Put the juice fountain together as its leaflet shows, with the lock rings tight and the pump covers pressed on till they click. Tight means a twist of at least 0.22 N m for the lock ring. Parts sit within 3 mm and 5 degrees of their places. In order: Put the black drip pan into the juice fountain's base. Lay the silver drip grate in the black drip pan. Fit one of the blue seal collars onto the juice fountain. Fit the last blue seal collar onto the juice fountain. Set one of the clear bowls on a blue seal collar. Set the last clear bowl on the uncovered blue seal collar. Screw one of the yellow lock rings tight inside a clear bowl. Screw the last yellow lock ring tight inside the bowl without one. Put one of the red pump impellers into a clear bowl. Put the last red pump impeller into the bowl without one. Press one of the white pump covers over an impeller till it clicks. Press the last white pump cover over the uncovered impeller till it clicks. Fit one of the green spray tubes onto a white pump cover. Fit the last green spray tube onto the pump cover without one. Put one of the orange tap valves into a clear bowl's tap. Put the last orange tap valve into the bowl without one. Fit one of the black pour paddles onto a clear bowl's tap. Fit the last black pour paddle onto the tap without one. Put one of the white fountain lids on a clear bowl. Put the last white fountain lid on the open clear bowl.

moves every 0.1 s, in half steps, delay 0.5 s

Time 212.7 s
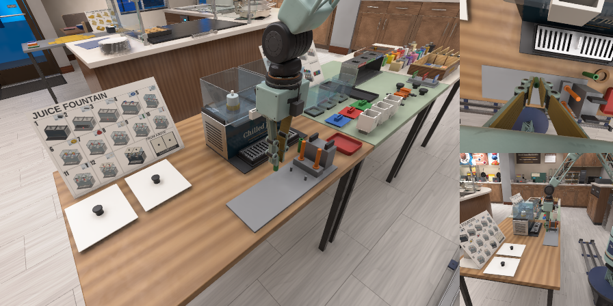C538 R530616394499600501578500562015e577441335

R500408557
R500406557
R500408557
R500410557
R501408555
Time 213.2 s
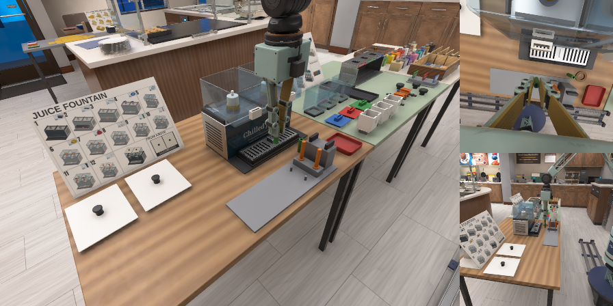C538 R530593404500600500578500562015e584434330

R501410558
R501424564
R500442575
R499468589
R500492602
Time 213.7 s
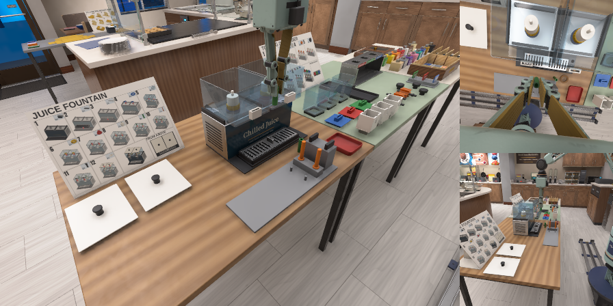C538 R530569418500600499578500562015e589432330

R500518608
R500532605
R501542601
R500548594
R500550572
